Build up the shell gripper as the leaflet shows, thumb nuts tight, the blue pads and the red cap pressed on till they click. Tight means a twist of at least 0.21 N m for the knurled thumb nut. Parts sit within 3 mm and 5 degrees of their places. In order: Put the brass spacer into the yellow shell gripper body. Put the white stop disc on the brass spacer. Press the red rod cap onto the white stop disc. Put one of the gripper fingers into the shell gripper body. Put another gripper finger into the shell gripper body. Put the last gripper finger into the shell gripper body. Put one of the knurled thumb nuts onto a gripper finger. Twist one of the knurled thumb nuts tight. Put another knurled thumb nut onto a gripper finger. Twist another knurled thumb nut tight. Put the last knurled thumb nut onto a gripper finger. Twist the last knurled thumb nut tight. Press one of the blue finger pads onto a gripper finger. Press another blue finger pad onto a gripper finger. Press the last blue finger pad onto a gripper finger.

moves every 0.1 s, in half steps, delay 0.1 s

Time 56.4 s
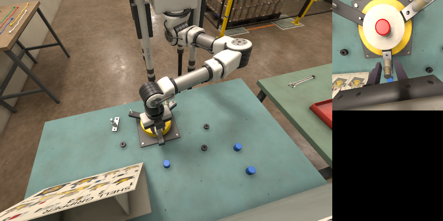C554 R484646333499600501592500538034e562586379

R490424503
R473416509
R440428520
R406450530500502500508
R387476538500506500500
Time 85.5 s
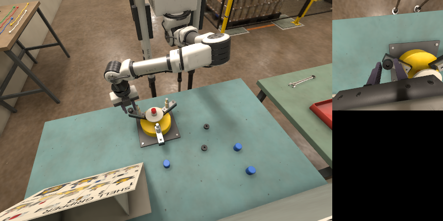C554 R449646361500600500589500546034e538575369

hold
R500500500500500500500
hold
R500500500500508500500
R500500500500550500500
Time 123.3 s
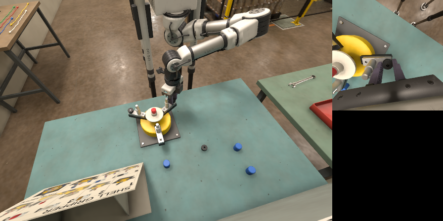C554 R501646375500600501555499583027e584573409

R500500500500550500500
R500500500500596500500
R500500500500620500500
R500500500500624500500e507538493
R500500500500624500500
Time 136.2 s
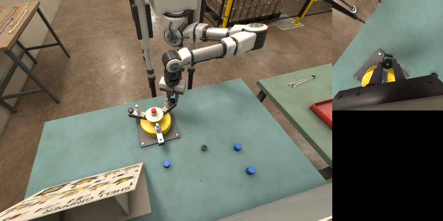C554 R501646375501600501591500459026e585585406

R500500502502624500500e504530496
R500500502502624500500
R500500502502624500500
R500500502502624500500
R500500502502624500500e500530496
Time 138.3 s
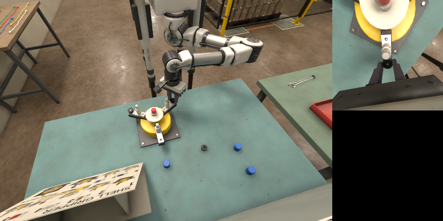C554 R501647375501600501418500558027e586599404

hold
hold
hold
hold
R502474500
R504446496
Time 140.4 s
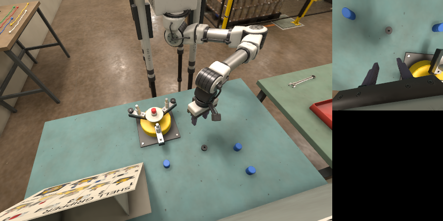C554 R529642341500600501421501439050e588589410

R513520469498412500500
R511522469500412500500
R511524469500412500500
R511524469498412500500
R511524471498412500500
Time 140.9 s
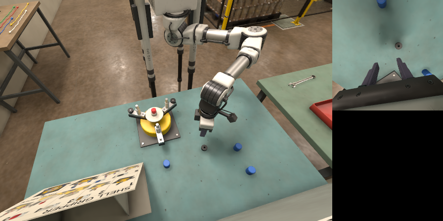C554 R532648333500600501488501401050e586589406

R509526469498414500500
R509528469500414500500
R507530469500412500500e490516481
R505534470498416500500
R505538474498434498500
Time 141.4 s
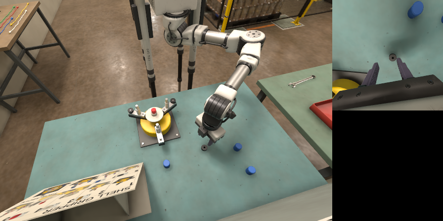C554 R535655325500600501562501422050e583591401

R504538480500456500500
R501524488500478500500
hold
hold
R502500500
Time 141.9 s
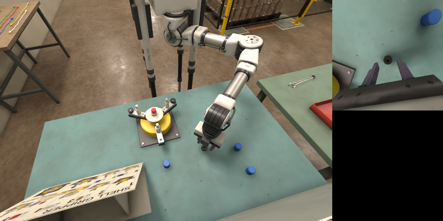C554 R535661321500600500582500442050e581594398

R502504500
R500516500
R498528498
R498536498
R498534498
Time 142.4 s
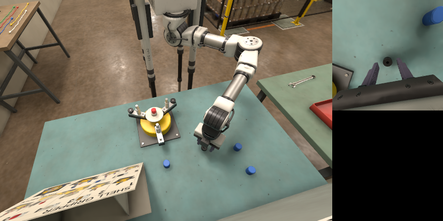C554 R535665321500600500581500442050e581595398

R498520500
hold
hold
R502500500500500500460
R502500500500500500460
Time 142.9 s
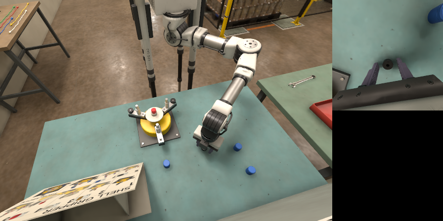C554 R535668321500600500581500442050e581598397

R500500500500500500460
R498500500500500500460
R500500500500500500469
R500500500
hold
hold
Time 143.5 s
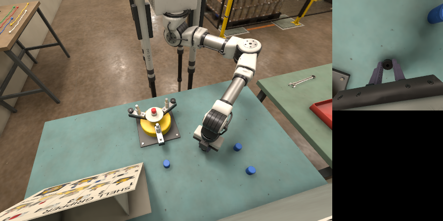C554 R535668321500600500581500442026e581598397

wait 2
R496478500500496500500
R488454501500488500500
R476436501498464500500
R464434502500438500500
R456440501500422500500
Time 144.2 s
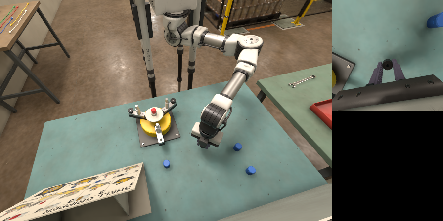C554 R532659321500600500590500457026e581593397

R452450501500418500500
R451456503500418500500
R451460503500418500500
R449464503500420502500
R450468501500420500500
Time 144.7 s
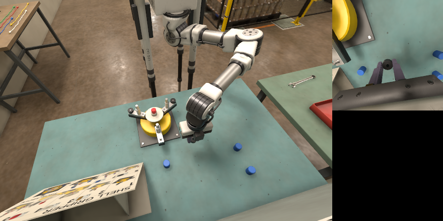C554 R519647321500600500596500529026e576584393

R447472502500418500500
R447474502500418500500
R447478502500418500500
R445480502500418500500
R443482502500418500500e468480478
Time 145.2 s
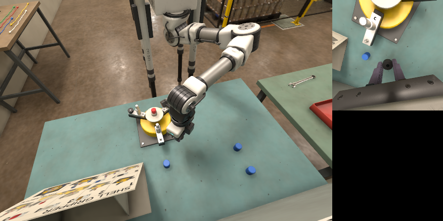C554 R506640322500600501552499586026e569577388

R439486503500420500500
R437492503498420500500
R439500503498422500500
R451514503500444500500
R466524500500468502500
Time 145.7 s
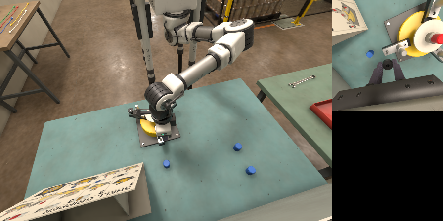C554 R490638323501600500484500599026e559571382

R482520500500486502500
hold
hold
hold
R498506500
R496512500
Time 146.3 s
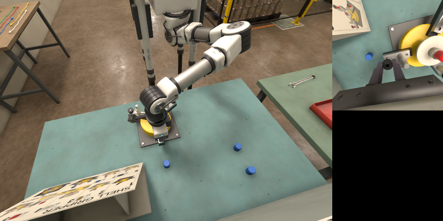C554 R487641323500600500475500597026e556572380

R498516500
R500516500
R500518500
R500518500
hold
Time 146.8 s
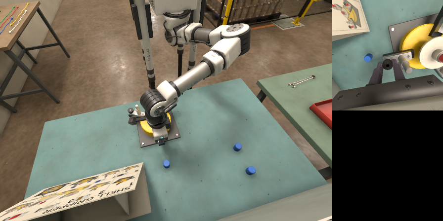C554 R486645323500600500475500597026e556573379

hold
R500504500500548500500
R500504502500596500500
R500504502500618500500
R500504502500620500500
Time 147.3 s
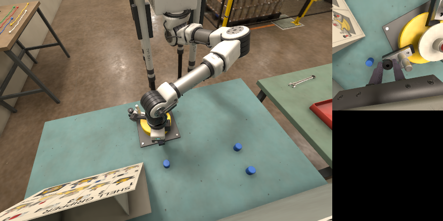C554 R486646323500600500507500600026e557575379

R500504502500622500500
R500504502500622500500e506528497
R500504502502622500500
R500504502502622500500
R500504502500620500500
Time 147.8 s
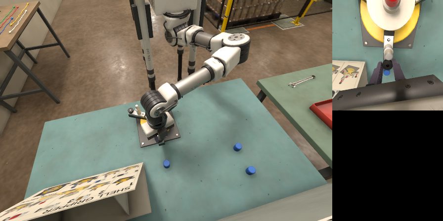C554 R486646323500600500591500541026e558581378

R500504502500620500500
R500504502502622500500
R500504502502622500500
R500504502502622500500
R500504500500622500500
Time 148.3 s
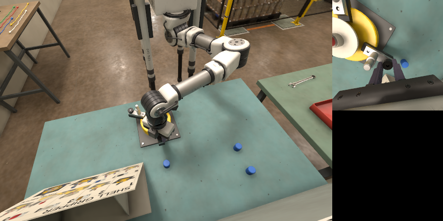C554 R487646323500600500580500439026e559585377

R500504500500622500500e500524496
R500504500500622498500
R500504500500622498500
R500504500500620500500
R500504500500620500500
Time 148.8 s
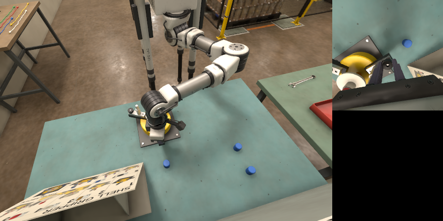C554 R487646323500600500484500401026e559589377

R500504500500622500500
R500504500500622500500
R500504500500622498500
R500504500500622498500
R498504500500622500500e496516496
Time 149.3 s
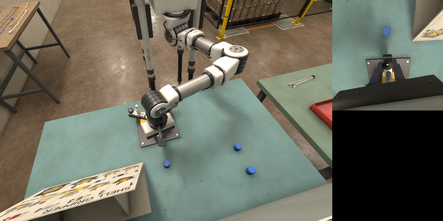C554 R487646323500600500405500468026e559591377

R500504500500620500500
R500504500500612500510
R500504500500574498507
hold
R500504500500506500500
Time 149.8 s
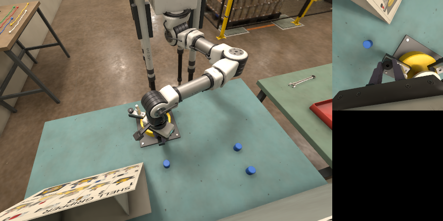C554 R486646323499600500418500558030e560594377

hold
hold
hold
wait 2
R500498500500450500500
R500498500500400500500
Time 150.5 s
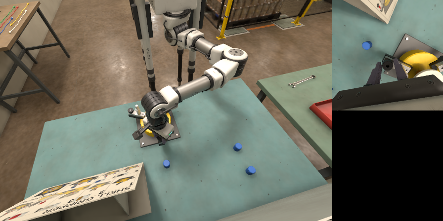C554 R486647323499600500420500560033e560594377

R500498500500378500500
R500500502500376500500
R500500502500376500500
R500500500500376500500
R500498500500376500500
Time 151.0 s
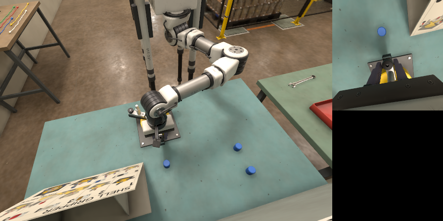C554 R486646323500600500407500464033e559591377

R500498500500376502500e502496502
R500498500500376502500
R500500500500376500500
R500500500500374500500
R500500500500374500500
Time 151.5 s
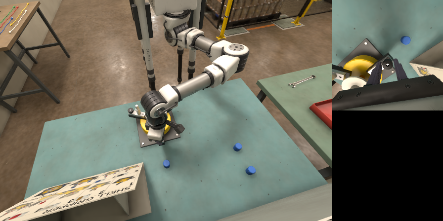C554 R486646323500600500491500400033e559589377

R502500500500376500500
R500500500500376500500
R500500500498376500500
R500500500498376500500
R500500500500376500500
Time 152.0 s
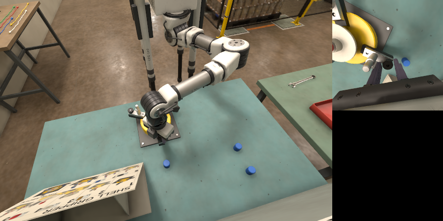C554 R486646323500600500586500449033e559585377

R500500500500376502500e500490502
R500500500500376500500
R500500500500376500500
R500498500500376500500
R500500500500384500467
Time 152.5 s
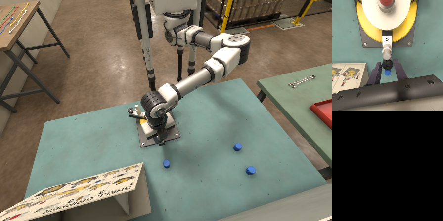C554 R486646323500600500584500555033e558581378

R500500500500424500500
R500500500500470500500
hold
hold
hold
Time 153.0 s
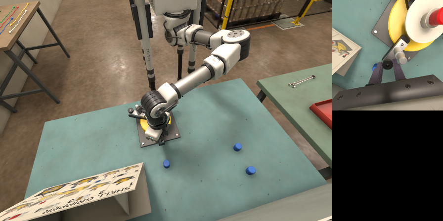C554 R486646323500600500541500591027e558578378

R500500500500508500500
R500500500500550500500
R500500500500596500500
R500500500500620500500
R500500500500624500500
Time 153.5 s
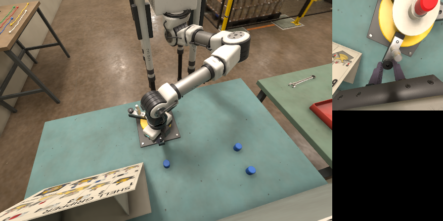C554 R486646323500600500570500572027e558579378

R500500500500624500500
R500500500500624500500
R500500500500624500500e502524496
R500500500500624500500
R500500500500624500500
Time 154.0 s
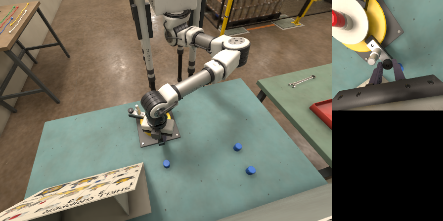C554 R487646323500600500595500469027e559585377

R500500500500624500500
R500500500500624500500
R500500500500626500500
R500500500500626500500
R500500500500624500500
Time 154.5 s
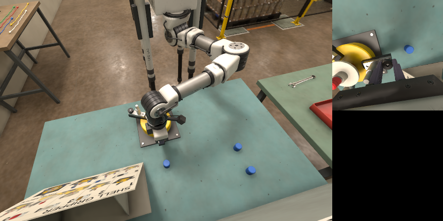C554 R487646323500600500513500401027e559588377

R500500500500624500500
R500500502500624500500e500518498
R500500502500624500500
R500500502500624500500
R500500502500626500500
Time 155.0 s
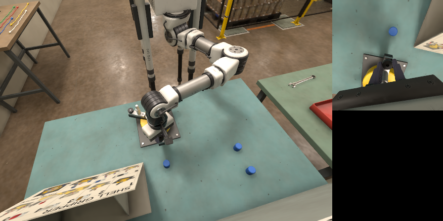C554 R487646323500600500417500444027e560592377

R500500502500626500500
R500500502500624500500
R500500502500616500510
R500500502500576500507
hold
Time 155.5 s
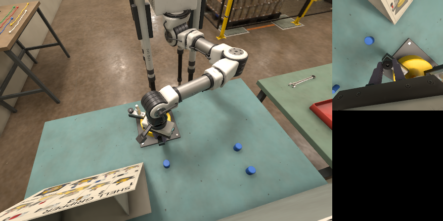C554 R487646323499600500413500549027e560594377

hold
hold
hold
hold
hold
R500500500500452500500
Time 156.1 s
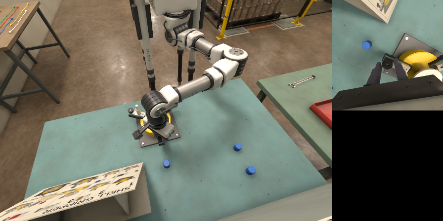C554 R487646323499600500420500560034e560594377

R500500500500402500500
R500500500500378500500e500498500
R500500500500376500500
R500500500500374500500
R500500500500374500500
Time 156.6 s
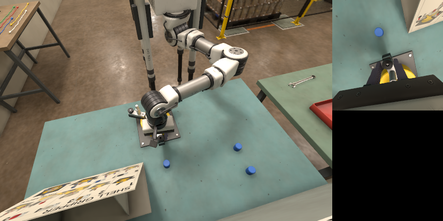C554 R487646323500600500403500475034e560593377

R500500500500376500500
R500500498500376500500
R500498498500376500500
R500498500500376500500
R500500500500376500500
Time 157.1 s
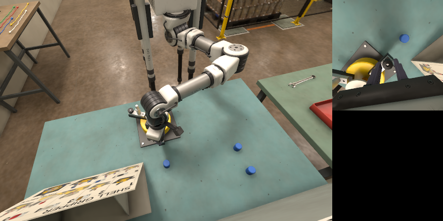C554 R487646323500600500480500402034e559590377

R500500500500376500500
R500500500498376500500
R500500500498376500500
R500500500500374500500e500490502
R500500500500374500500
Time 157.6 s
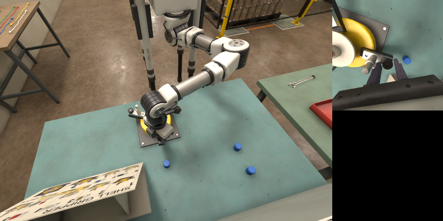C554 R487646323500600500580500439034e559586377

R500500500500376500500
R500500500498376500500
R500500500498376500500
R500500500500376500500
R500498500500376502500
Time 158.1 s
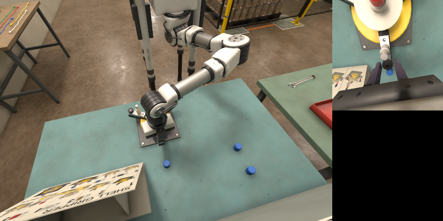C554 R487646323500600500589500545034e558582378

R500500500500384500466
R500500500500426500500
R498500500500470500500
hold
R500500500
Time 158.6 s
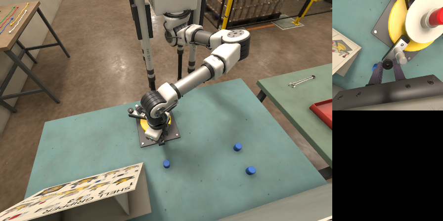C554 R486646323500600500541500591027e557578378

hold
R500500500500510500500
R500500500500550500500e504514498
R500500500500594500500
R500500500500618500500
R500500500500624500500
